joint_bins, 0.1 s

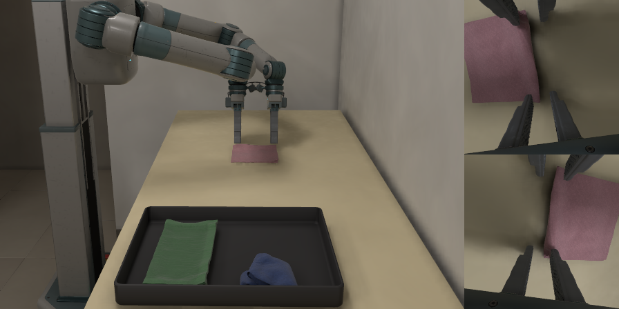R joints 75 -5 -103 87 -103 95 -85, 484 81 29, 0 -30 -95, 0 -95 30, 30. L joints 73 31 -96 91 84 -61 -120, 619 81 29, 0 -30 -95, -1 95 -30, 30. Torso joints 763. Base. Camera 518 -1888 653, -3 94 -33, 100 3 -1

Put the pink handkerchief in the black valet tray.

130 134 133 137 129 124 129 60 134 124 126 129 128 117 134 59 128 128 128 128
